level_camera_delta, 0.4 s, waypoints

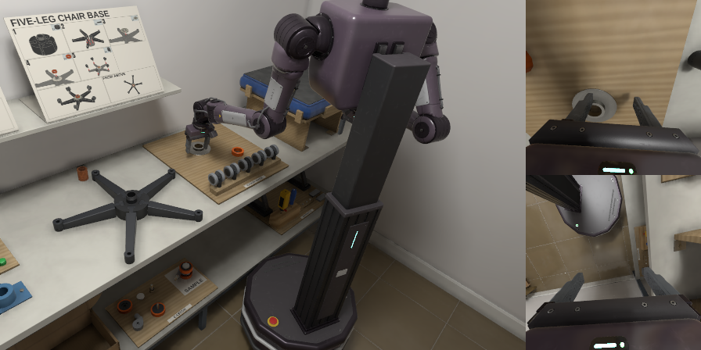R 483 785 1435, 0 100 0, -66 0 76, 110. L -166 905 1409, -12 98 14, -81 -2 -59, 74. Base. Camera 961, 8 58 81, 99 -13 0

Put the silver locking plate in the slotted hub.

R500500500 L504507577507537501500 B500500500
